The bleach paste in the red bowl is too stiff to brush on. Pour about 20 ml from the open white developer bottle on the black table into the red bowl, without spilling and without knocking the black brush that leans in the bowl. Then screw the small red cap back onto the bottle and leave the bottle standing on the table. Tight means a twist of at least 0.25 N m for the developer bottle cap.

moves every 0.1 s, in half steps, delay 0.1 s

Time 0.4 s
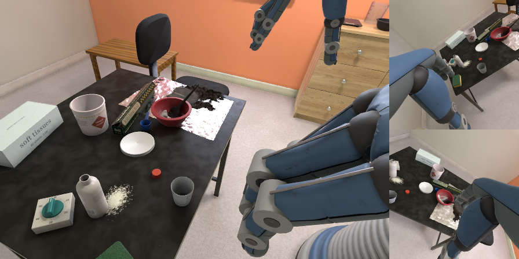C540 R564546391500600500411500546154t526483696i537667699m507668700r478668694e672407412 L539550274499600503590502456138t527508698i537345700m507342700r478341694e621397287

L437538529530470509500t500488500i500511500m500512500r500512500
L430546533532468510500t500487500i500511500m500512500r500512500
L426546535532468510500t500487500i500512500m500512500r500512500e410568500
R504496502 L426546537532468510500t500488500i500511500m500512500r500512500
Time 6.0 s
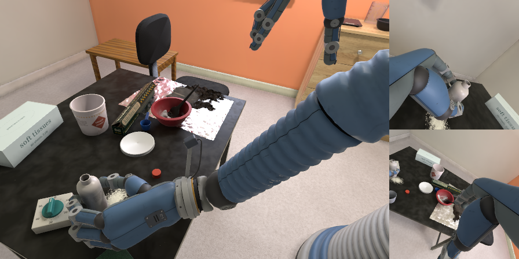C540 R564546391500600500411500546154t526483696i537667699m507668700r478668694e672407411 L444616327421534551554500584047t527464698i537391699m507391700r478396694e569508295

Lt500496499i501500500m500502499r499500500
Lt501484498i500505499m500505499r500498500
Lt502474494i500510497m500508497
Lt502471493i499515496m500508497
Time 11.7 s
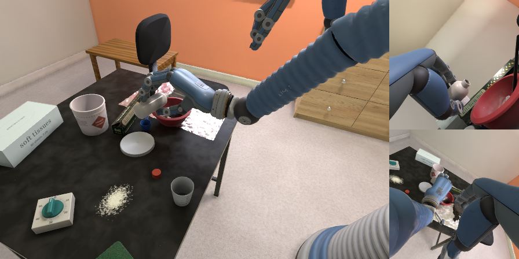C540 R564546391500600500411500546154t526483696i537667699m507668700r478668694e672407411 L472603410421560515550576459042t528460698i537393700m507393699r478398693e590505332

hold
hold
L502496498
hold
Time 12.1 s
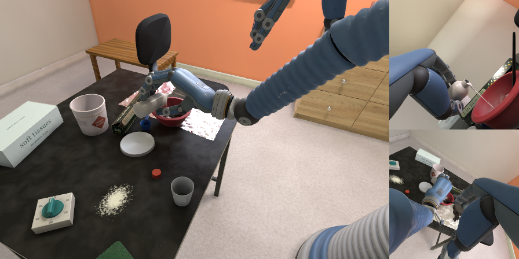C540 R564546391500600500411500546154t526483696i537667699m507668700r478668694e672407411 L472603410420558514548576457042t528460698i537393700m507393699r478398693e590506331

hold
hold
hold
hold
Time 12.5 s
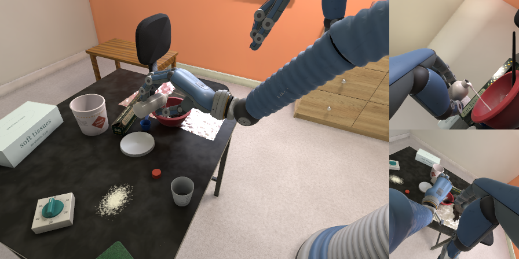C540 R564546391500600500411500546154t526483696i537667699m507668700r478668694e672407411 L472603410420558514548576457042t528460698i537393700m507393699r478398693e590506331

L504496496
hold
hold
hold
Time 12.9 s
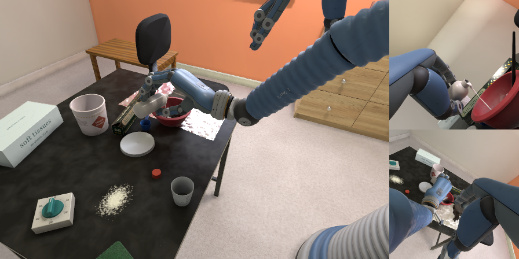C540 R564546391500600500411500546154t526483696i537667699m507668700r478668694e672407411 L472603410420558514548576457042t528460698i537393700m507393699r478398693e590506331

hold
hold
hold
hold
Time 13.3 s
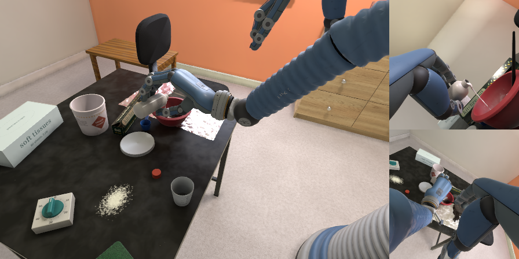C540 R564546391500600500411500546154t526483696i537667699m507668700r478668694e672407411 L472603410420558514548576457042t528460698i537393700m507393699r478398693e590506331

hold
hold
hold
hold
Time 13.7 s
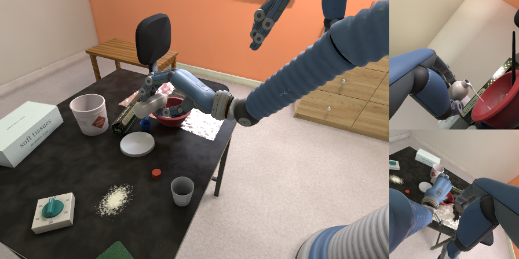C540 R564546391500600500411500546154t526483696i537667699m507668700r478668694e672407411 L472603410420558514548576457042t528460698i537393700m507393699r478398693e590506331

hold
hold
L500492496510498490500
L498490494523498483500
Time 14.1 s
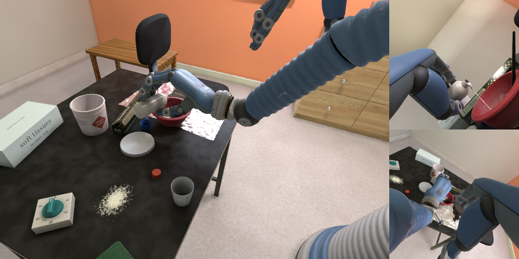C540 R564546391500600500411500546154t526483696i537667699m507668700r478668694e672407411 L472603410420558514548576457042t528460698i537393700m507393699r478398693e590506331

L496488490531500477500
L496490490531502477500
L500494494521502483500
hold
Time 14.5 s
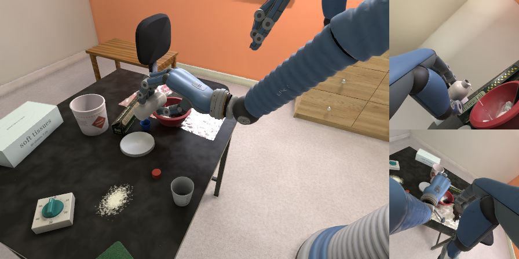C540 R564546391500600500411500546154t526483696i537667699m507668700r478668694e672407411 L472603409427564524557576468042t528460698i537393700m507393699r478398693e586502328

hold
hold
hold
hold
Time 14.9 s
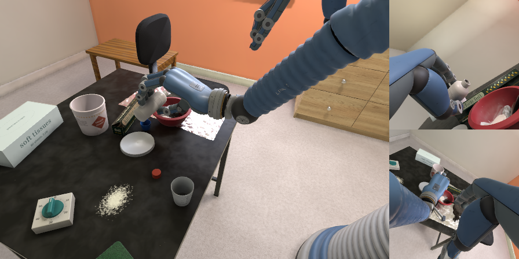C540 R564546391500600500411500546154t526483696i537667699m507668700r478668694e672407411 L472602409430566527560575472042t528460698i537393700m507393699r478398693e585500327

hold
L502496498
hold
hold
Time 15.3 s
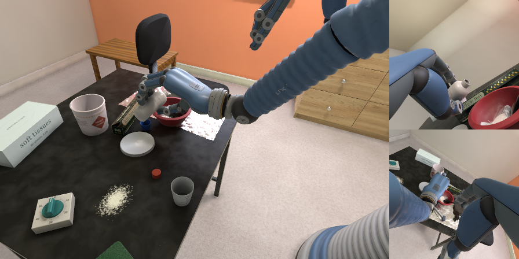C540 R564546391500600500411500546154t526483696i537667699m507668700r478668694e672407411 L472602409430566527560575472042t528460698i537393700m507393699r478398693e585501327

hold
hold
hold
hold
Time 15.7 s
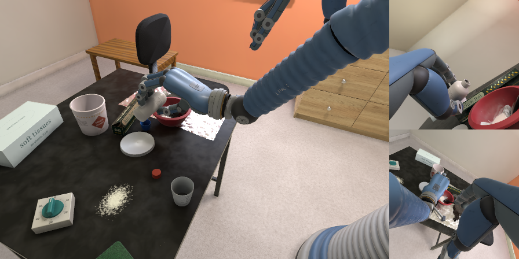C540 R564546391500600500411500546154t526483696i537667699m507668700r478668694e672407411 L472602409430566527560575472042t528460698i537393700m507393699r478398693e585501327

hold
hold
hold
L504496500496500504500
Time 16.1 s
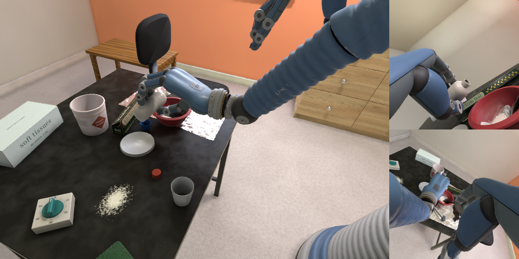C540 R564546391500600500411500546154t526483696i537667699m507668700r478668694e672407411 L472602409430566527560575472042t528460698i537393700m507393699r478398693e585501327

L504496500492500508500
L506498502485500511500
L506498502483498513500
L508498504483498513500
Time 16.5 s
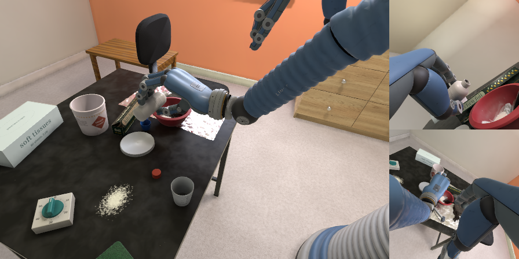C540 R564546391500600500411500546154t526483696i537667699m507668700r478668694e672407411 L471603409427564524557576468042t528460698i537393700m507393699r478398693e586502328

L506496502485498513500
L506496502485500511500
L506498502488500509500
L506498502490500508500
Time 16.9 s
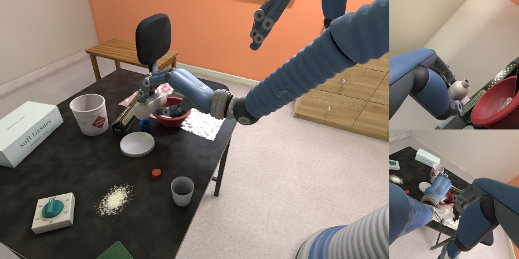C540 R564546391500600500411500546154t526483696i537667699m507668700r478668694e672407411 L472603410422561517551577461042t528460698i537393700m507393699r478398693e589504330

L504496500492500508500
L504494500494500506500
L504494498496500504500
L504496500498500502500
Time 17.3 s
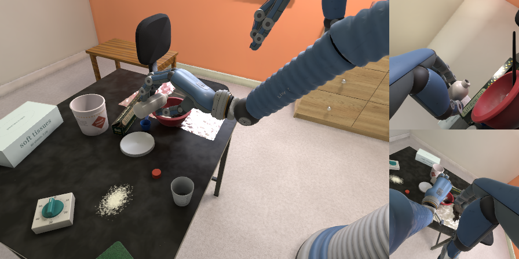C540 R564546391500600500411500546154t526483696i537667699m507668700r478668694e672407411 L472603410420558514548577457042t528460698i537393700m507393699r478398693e590506331

L504496498
hold
hold
hold
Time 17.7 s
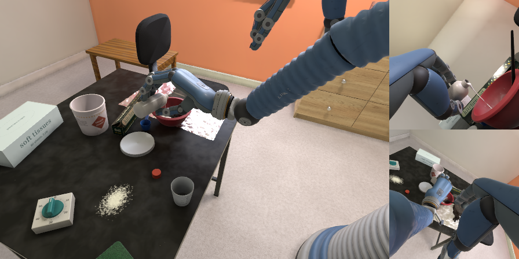C540 R564546391500600500411500546154t526483696i537667699m507668700r478668694e672407411 L472603410419557513547576456042t528460698i537393700m507393699r478398693e590506332

hold
hold
hold
hold
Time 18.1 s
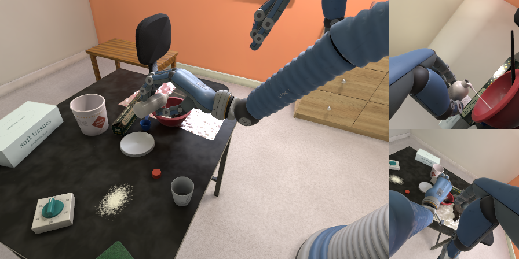C540 R564546391500600500411500546154t526483696i537667699m507668700r478668694e672407411 L472603410419557513547576456042t528460698i537393700m507393699r478398693e590506332

L500494496510500490500
L498492492523500481500
L494488490533500476500
L494488490533502476500
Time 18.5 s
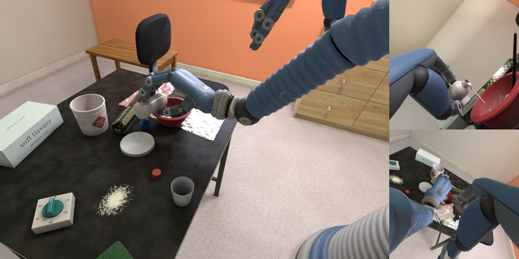C540 R564546391500600500411500546154t526483696i537667699m507668700r478668694e672407411 L472603410422560516551576460042t528460698i537393700m507393699r478398693e589505331

L498492494523502483500
L500494496512500491500
hold
hold
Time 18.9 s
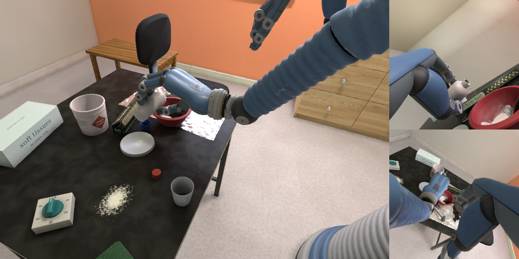C540 R564546391500600500411500546154t526483696i537667699m507668700r478668694e672407411 L471602409430566527560575472042t528460698i537393700m507393699r478398693e585501327

L502494498498500502500
hold
hold
hold
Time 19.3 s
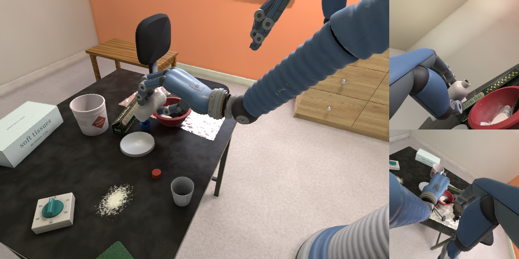C540 R564546391500600500411500546154t526483696i537667699m507668700r478668694e672407411 L471602409430566526560575472042t528460698i537393700m507393699r478398693e585501327

hold
hold
hold
hold
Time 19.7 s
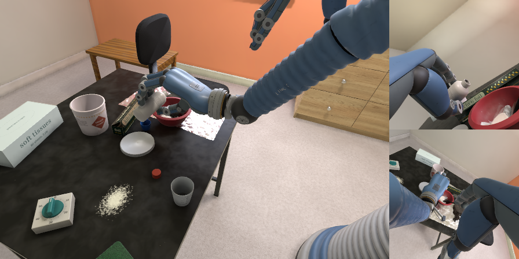C540 R564546391500600500411500546154t526483696i537667699m507668700r478668694e672407411 L471602409430566526560575472042t528460698i537393700m507393699r478398693e585501327

hold
hold
hold
hold
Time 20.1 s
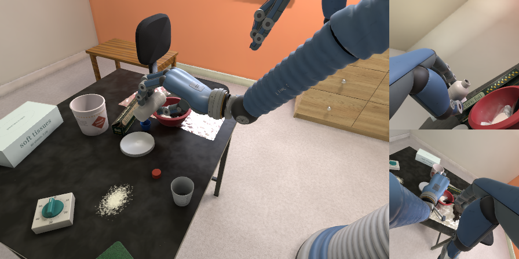C540 R564546391500600500411500546154t526483696i537667699m507668700r478668694e672407411 L471602409429566526560575472042t528460698i537393700m507393699r478398693e585501327

hold
hold
hold
hold
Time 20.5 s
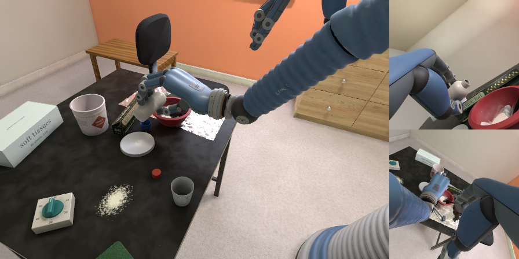C540 R564546391500600500411500546154t526483696i537667699m507668700r478668694e672407411 L471602409429566526560575472042t528460698i537393700m507393699r478398693e585501327

hold
L502496498506500496500
L502496496512500491500
L500496494523500483500
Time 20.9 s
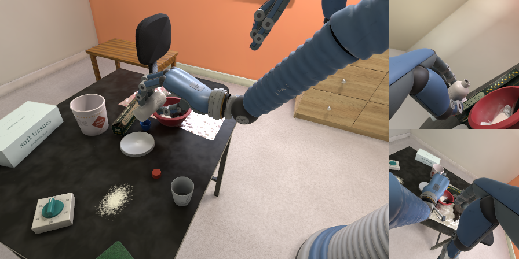C540 R564546391500600500411500546154t526483696i537667699m507668700r478668694e672407411 L472603409430566527560575472042t528460698i537393700m507393699r478398693e585501327

L500496494529500477500e476510467
L500498494533500476500
L502500496535500476500
L504500492535496478500
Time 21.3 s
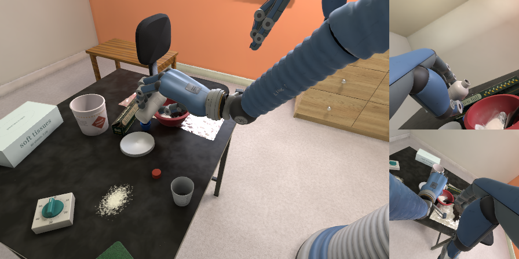C540 R564546391500600500411500546154t526483696i537667699m507668700r478668694e672407411 L472603409438569537569571484042t528460698i537393700m507393699r478398693e582499322

L513500487535492480500
L525500479535488482500
L535498472535486482500
L550500464537486482500
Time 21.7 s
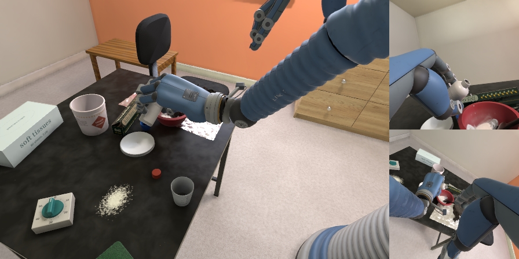C540 R564546391500600500411500546154t526483696i537667699m507668700r478668694e672407411 L474604408445567550578562502042t528460698i537393700m507393699r478398693e578499317

L558500457537486482500
L566502453535488482500
L568504451535488482500
L570504453535488482500
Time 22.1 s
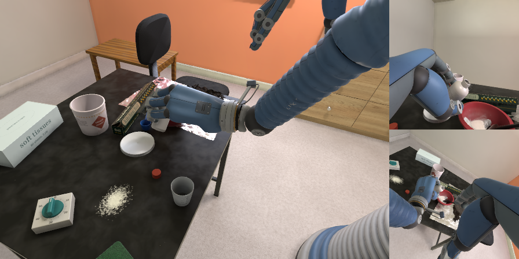C540 R564546391500600500411500546154t526483696i537667699m507668700r478668694e672407411 L483604401447561559583550522042t528460698i537393700m507393699r478398693e574495311

L570504451535488482500
L570504451535488482500
L570504451537488482500
L570508451537488482500
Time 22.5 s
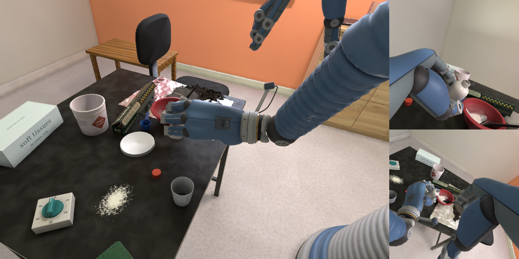C540 R564546391500600500411500546154t526483696i537667699m507668700r478668694e672407411 L495604393449553568586534539042t528460698i537393700m507393699r478398693e571494304

L570512453537488482500
L566520457535488484500
L560530461533488484500
L545538472525492487500
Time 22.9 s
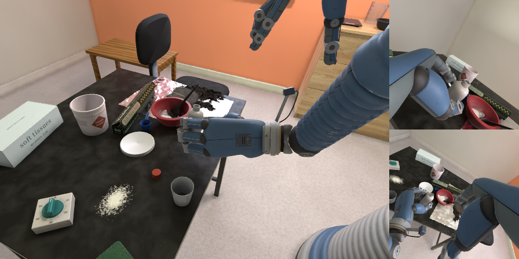C540 R564546391500600500411500546154t526483696i537667699m507668700r478668694e672407411 L507606385448543574585514551042t528460698i537393700m507393699r478398693e568497296

L529542481518494491500
L514540493
L506534496
L504522500
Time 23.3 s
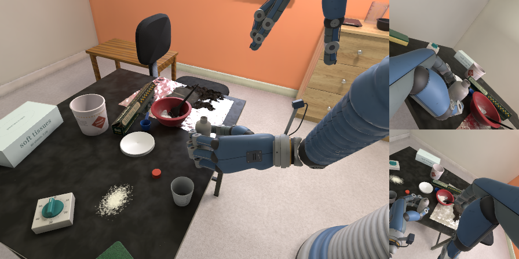C540 R564546391500600500411500546154t526483696i537667699m507668700r478668694e672407411 L513613381447536577582501557042t528460698i537393700m507393699r478398693e567505293

L504512500t501472493
L504504500t501481496i499508498m500503499r500497500
Lt499500500i500494500m500492500r500488501
Lt499512500i500485500m500489500r500479500
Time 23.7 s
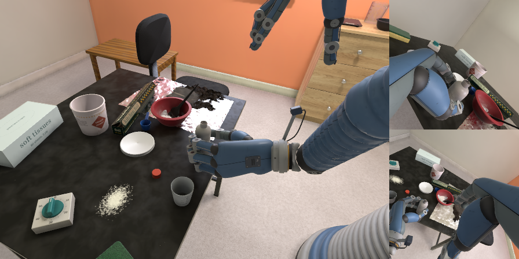C540 R564546391500600500411500546154t526483696i537667699m507668700r478668694e672407411 L513616381447536577583502556042t528460698i537393700m507392699r478397693e568508293

Lt499516501i500485500m500488500r500481500
Lt499515500i500488500m500489500
Lt500506500i500496500m500494500
Lt500501500
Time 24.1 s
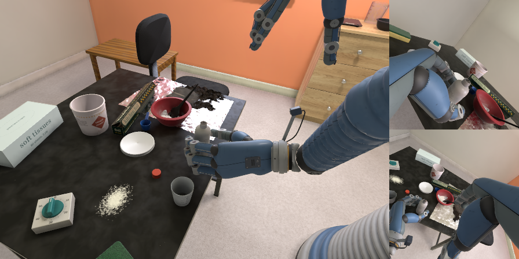C540 R564546391500600500411500546154t526483696i537667699m507668700r478668694e672407411 L513617381447536577583501556070t526474698i537376700m507379700r478376694e568508293

Lt500499500i500501500
hold
L502494500
hold
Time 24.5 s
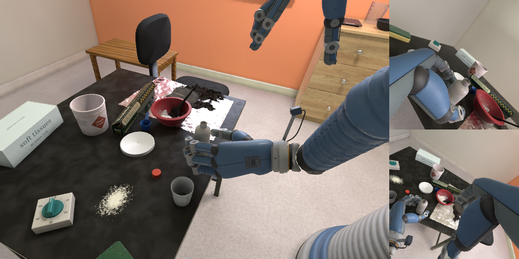C540 R564546391500600500411500546154t526483696i537667699m507668700r478668694e672407411 L513617381447536577583501556073t526474698i537376700m507376700r478375694e568508293

hold
L504494502
hold
L502492502
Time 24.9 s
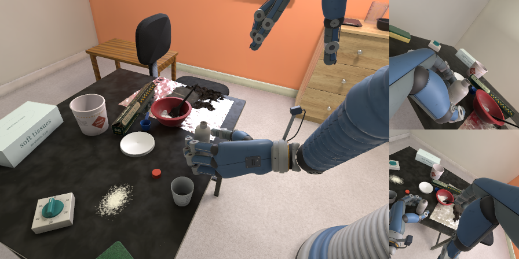C540 R564546391500600500411500546154t526483696i537667699m507668700r478668694e672407411 L513617381447537577583501556073t526474698i537376700m507376700r478375694e568508293

hold
L502494500
hold
hold
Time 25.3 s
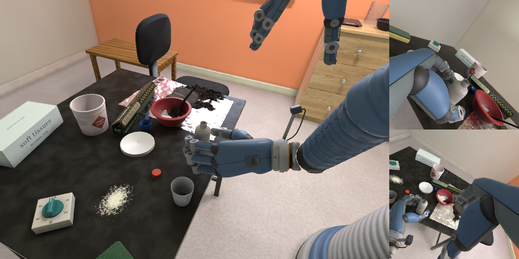C540 R564546391500600500411500546154t526483696i537667699m507668700r478668694e672407411 L513616381447537577583501556073t526474698i537376700m507376700r478375694e568508293

hold
hold
hold
L502496502
